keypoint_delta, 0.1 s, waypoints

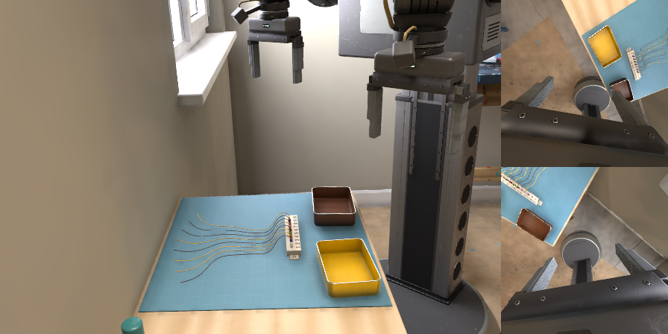R 44 210 1025, 0 100 0, -72 0 70, 110. L 222 234 643, 0 100 0, -72 0 69, 110. Camera 1265, -2 38 92, 100 6 0

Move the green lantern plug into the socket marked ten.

R501526500499500499499499499 L500525499
